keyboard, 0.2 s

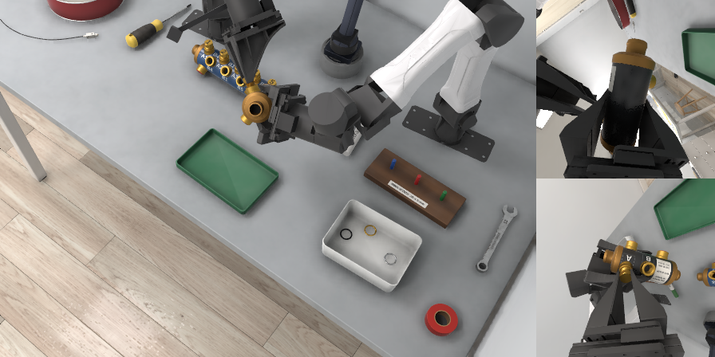R -21 794 697, 39 64 -66, -29 77 57, 17. L 5 856 692, -86 15 49, -23 75 -63, 52. Camera 1836, 2 85 52, 100 -2 0

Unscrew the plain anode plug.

R> k4 q6 j6 x10 L> x10
